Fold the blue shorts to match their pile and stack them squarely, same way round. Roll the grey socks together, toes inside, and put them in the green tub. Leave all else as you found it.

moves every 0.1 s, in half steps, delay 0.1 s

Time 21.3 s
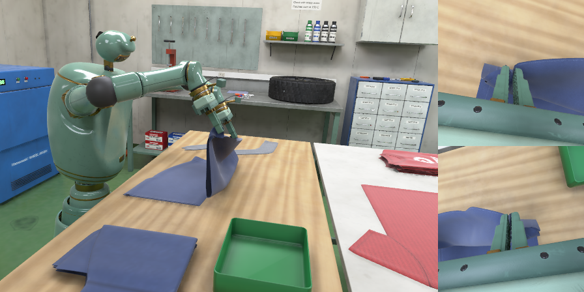C516 R502571528551585489480500402005e419537492 L520597610549587490480500402009e463545680

B461536472
B465532475
B470526480
B478519485
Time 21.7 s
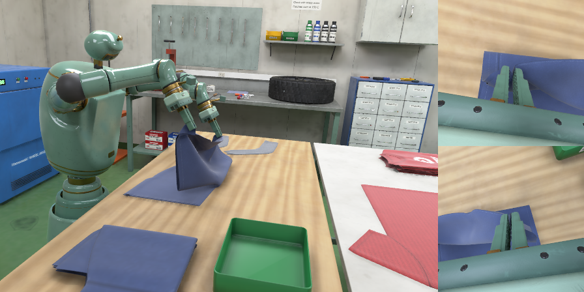C516 R479571533550585485472500404005e392537504 L503597613548587486472500404009e453545688

B486512490
hold
hold
hold
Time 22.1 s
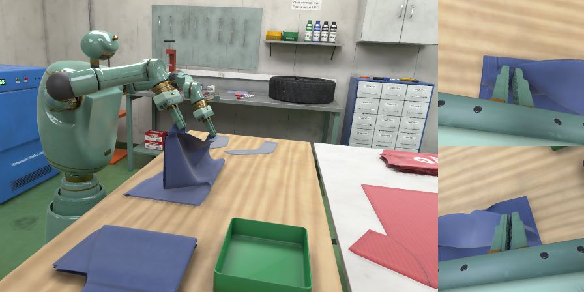C516 R473571535550585484470500405005e382537509 L499597614547587485469500405009e449545692

hold
hold
hold
hold
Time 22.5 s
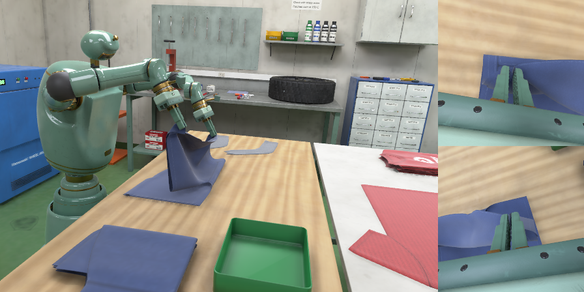C516 R473571535550585484470500405005e382537509 L499597614547587485469500405009e449545692

hold
hold
hold
hold
